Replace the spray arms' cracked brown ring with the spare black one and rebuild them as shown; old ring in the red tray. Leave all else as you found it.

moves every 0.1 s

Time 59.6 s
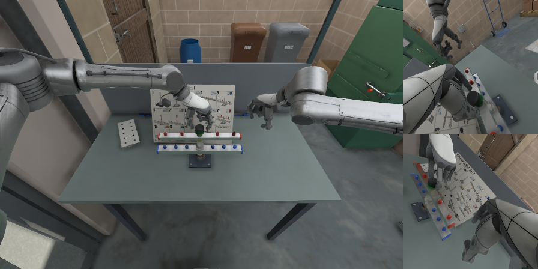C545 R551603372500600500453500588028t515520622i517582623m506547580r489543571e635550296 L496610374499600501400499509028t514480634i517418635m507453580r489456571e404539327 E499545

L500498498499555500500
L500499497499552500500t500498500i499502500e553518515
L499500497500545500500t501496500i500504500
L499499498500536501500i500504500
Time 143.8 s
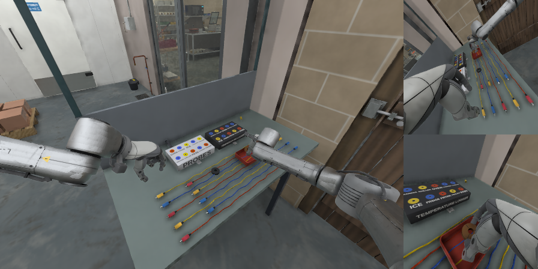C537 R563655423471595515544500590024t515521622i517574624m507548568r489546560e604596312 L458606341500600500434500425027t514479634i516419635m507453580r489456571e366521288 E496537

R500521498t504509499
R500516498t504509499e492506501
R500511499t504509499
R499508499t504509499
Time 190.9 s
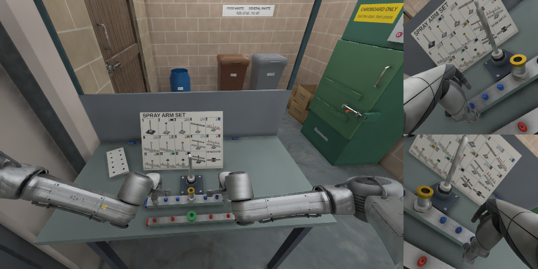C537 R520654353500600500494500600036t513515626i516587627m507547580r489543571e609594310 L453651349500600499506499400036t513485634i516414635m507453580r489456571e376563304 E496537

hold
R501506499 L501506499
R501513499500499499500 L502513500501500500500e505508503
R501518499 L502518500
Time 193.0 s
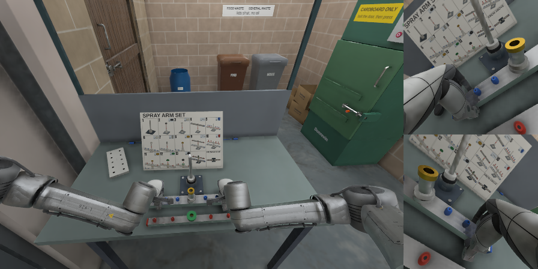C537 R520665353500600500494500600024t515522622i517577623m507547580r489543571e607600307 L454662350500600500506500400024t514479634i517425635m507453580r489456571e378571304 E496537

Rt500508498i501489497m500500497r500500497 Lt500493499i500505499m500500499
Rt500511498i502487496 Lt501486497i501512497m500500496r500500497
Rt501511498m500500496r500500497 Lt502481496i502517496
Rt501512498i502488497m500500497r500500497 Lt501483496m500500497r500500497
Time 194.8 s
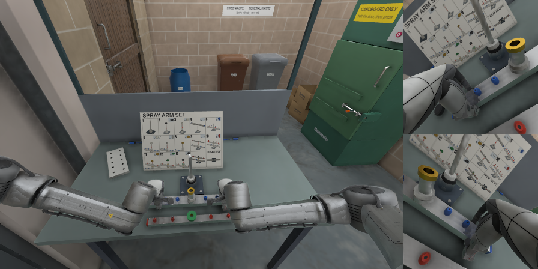C537 R520664353500600500494500600022t515523622i518574624m507548568r489547560e608600307 L454661349500600500506500400022t514477634i516426635m507451568r489453560e378571304 E496537

R500480499t501512497e502488507 L500480499t500483496e499485503
R500472500t501512497e502484510 L501472499t500482496e498479503
R500462501t501511497e503480511 L501463500t500482496e497473502
R499453503e503475512 L500453502t500482496e495467502
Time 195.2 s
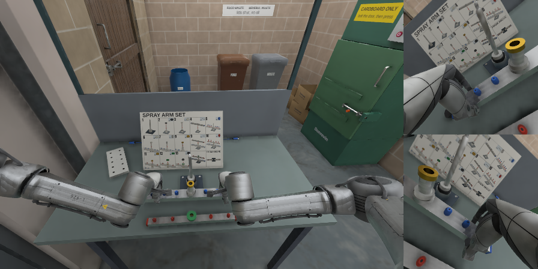C537 R520651353500600501494499600022t515523622i518574624m507548568r489547560e609594310 L454648350500600500506500400022t514477634i516426635m507451568r489453560e376563304 E496537

R499447506e502469515 L500447505t500482496e496462500
R499445509500499500500e501480510 L500445508t500483496e497460500
R499445512e500467515 L500446511t500483496e499460500
R499446514e499459517 L500445514t500483496e501460498
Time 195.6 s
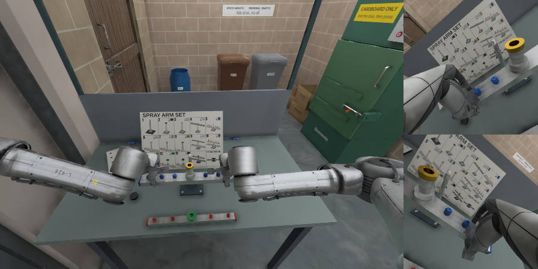C537 R520628358500600501493499600022t515523622i518574624m507548568r489547560e610582315 L453626354500600500506500400022t514477634i516426635m507451568r489453560e374546304 E496537

R499448517e497461515 L499448517t500483496e502462497
R499452519 L499452519t500483496e503466497
R498462522 L499462522t500483496e507474500
R498476525 L499476526t500483496
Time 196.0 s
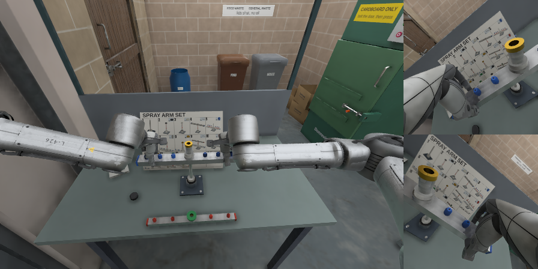C537 R519611367500600500493500600022t515523622i518574624m507548568r489547560e608568320 L453608363500600500506500400022t514477634i516426635m507451568r489453560e375532302 E496537

R498490525 L499490525t500483496
R499498521 L499497521t500483496
R499500513 L499500513t500483496
L500499504t500483496
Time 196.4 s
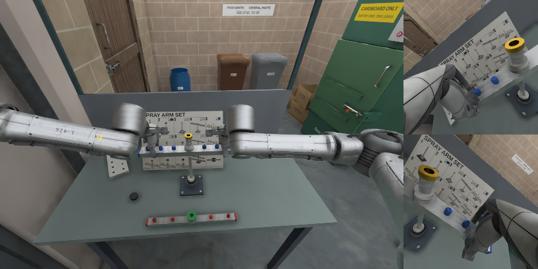C537 R519611375500600500493500600022t515523622i518574624m507548568r489547560e606566321 L452608371500600499506499400022t514477634i516426635m507451568r489453560e378531303 E496537

Lt500483496
Lt500483496
Lt500483496
R500501500 L501501499t499483496i503517495
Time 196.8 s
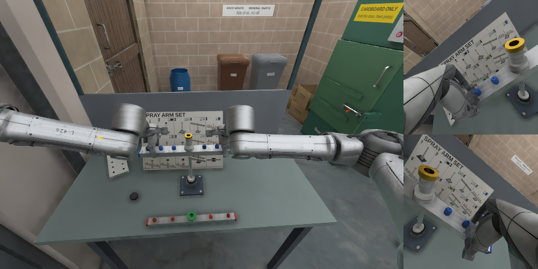C537 R519610375500600500493500600022t515523622i518574624m507548568r489547560e606567322 L452607371500600500506500400022t514477634i516426635m507451568r489453560e377531304 E496537

R501504500500499500500 L501505498500499500500t499483496
R501507500 L501507497t499483496
R500508499500499500500 L501509497t499483496
R500509498 L500509498t499483496
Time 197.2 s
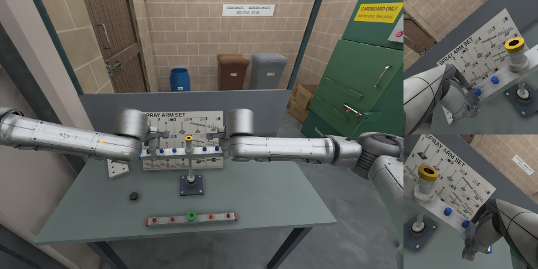C537 R519614375500600500492500600022t515523622i518574624m507548568r489547560e606568321 L452611370500600500507500400022t514477634i517426635m507451568r489453560e378533305 E496537

R500510498 L500509498t499483496
R500511499 L501510499t499483496
R500511499 L501512499t499483496e505508505
R500514499 L500514499t499483496e503509504
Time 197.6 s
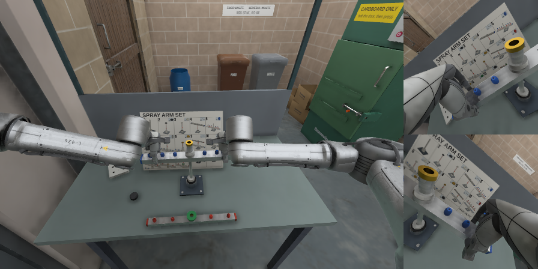C537 R519619375500600500492500600022t515523622i518574624m507548568r489547560e606572321 L453617371500600500507500400022t514477634i517426635m507451568r489453560e378537306 E496537

R500516498 L500516498501500500500t499483496e503512504
R500518498 L500518498t499483496
R500518499 L501518498t499483496
R500518499e497509499 L501518499500500500500t499483496
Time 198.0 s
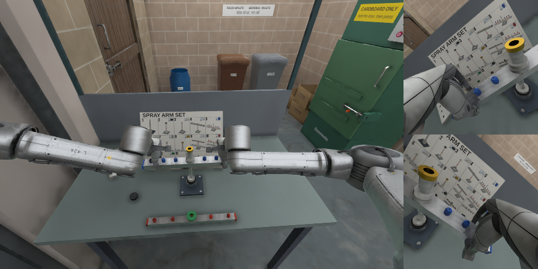C537 R519628375500600500492500600022t515523622i518574624m507548568r489547560e606577319 L453625370500600500508500400022t514477634i517426635m507451568r489453560e379542307 E496537

R500518498e497509499 L500519499t499483496
R500518498e497511498 L500518499t499483496
R500519499e497513497 L500518498t499483496
R500520499e496511498 L501520498t499483496
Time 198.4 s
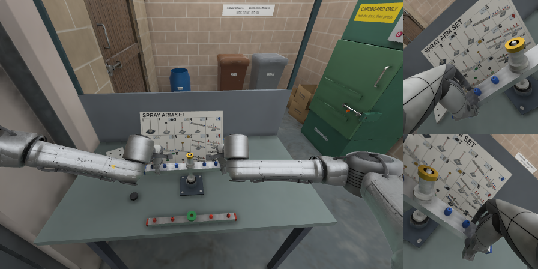C537 R519637375500600500492500600022t515523622i518574624m507548568r489547560e605581318 L452634370500600500508500400022t514477634i517426635m507451568r489453560e380548308 E496537

R500524498 L501524498t499483496
R500523499 L500523499t499483496
R500519499 L500519499t499483496
R500514498 L500514499t499483496
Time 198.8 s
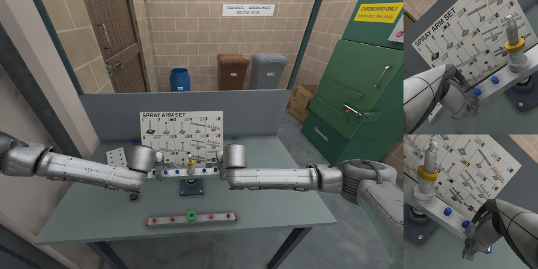C537 R519646375500600500492500600022t515523622i518574624m507548568r489547560e604586316 L452643370500600500508500400022t514477634i517426635m507451568r489453560e381556308 E496537

R500510498 L501510498t499483496e505508503
R500506499 L501507498t499483496e503503502
R500502499 Lt499483496e503503502
Lt499483496
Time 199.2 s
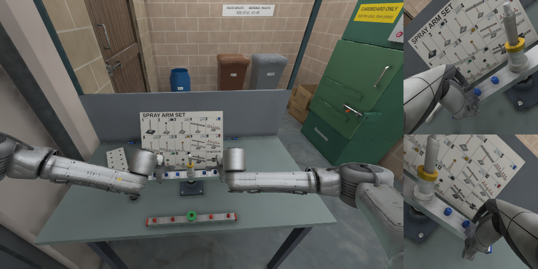C537 R519649375500600500492500600022t515523622i518574624m507548568r489547560e604589316 L453646370500600500508500400022t514477634i517427635m507451568r489453560e381558309 E496537

Lt499483496
Lt499483496
R500499498t501506499i501494498 Lt500491499i501509498
Rt500501500i500499500 Lt500499500i500500501
Rt500499500i500501500 Lt500501500i500499500
R500499499
Rt500499500i500501500 L500500499t500501500i500500499
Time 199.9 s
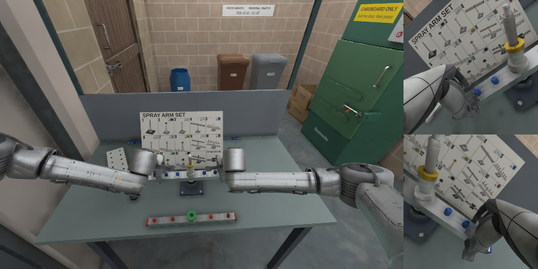C537 R519649375500600500492500600025t515521622i517576624m507548568r489547560e604589316 L453646371500600500508500400025t514479634i517424636m507451568r489453560e381558309 E496537

Rt500499500 Lt500501500
Rt499495502i499505500m500500501 Lt499505500i500495500m500500501
Rt498493505i499510502m500499506r500498505 Lt499507500i500489500m500501506r500502505
Ri499509503 Lr501503507
